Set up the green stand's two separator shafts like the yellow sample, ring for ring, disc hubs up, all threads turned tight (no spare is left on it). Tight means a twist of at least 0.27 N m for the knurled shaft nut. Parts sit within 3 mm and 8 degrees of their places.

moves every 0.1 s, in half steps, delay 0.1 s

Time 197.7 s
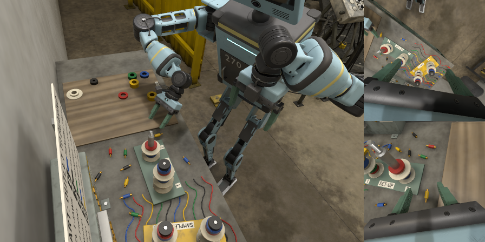C547 R491710440453577456432500573062e471647523 L558626375500600500569500428110e627606381

R492504572500540500500e496508514
R492504572500538500500e497506512
R490504569502538500500
R490506569502540500500
R488506569500540500500e498504516
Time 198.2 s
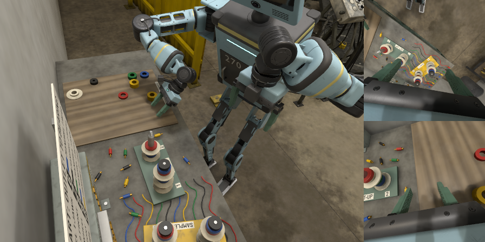C547 R489711460441577476463501593062e470650528 L558626375500600500569500428110e627606381

R490508571500538500500e496484514
R490508573502538500500e495474511
R487510577502538500500e491484523
R484512585500538500500
R481514593500538500500
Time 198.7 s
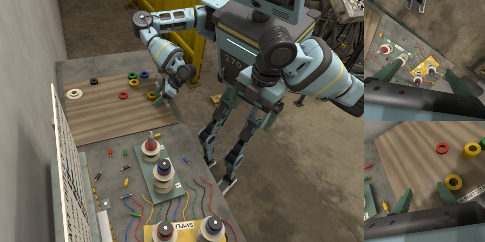C547 R486713481436577499499500600062e469648533 L558626374500600500569500428110e627606381

R480514584500532500500
R485512563502520500500
R492508537502510500500
hold
R500500502
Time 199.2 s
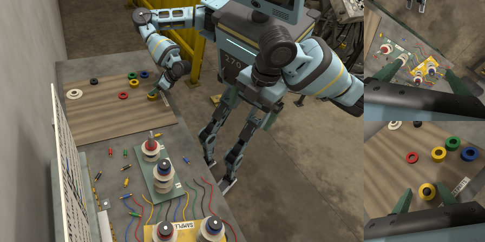C547 R482716500438577515523500597062e468651546 L558626375500600500569500428110e627606381

hold
hold
R496518500e500502496
R496536500500502500500e501510492
R498544498
